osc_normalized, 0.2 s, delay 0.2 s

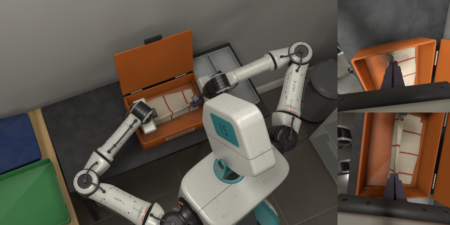R 407 -182 65, 28 11 -95, 93 -27 24, 2. L 463 17 65, 17 -25 -95, 93 -27 24, 2. Base. Camera -89 434 1636, 31 -29 -91, -63 -78 4

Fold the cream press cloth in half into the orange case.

[-0.076, 0.025, -0.067, 0.001, -0.007, 0.002, 0.68, -0.071, 0.022, -0.071, 0.000, -0.009, 0.010, 0.69, 0.000, 0.000, 0.000]
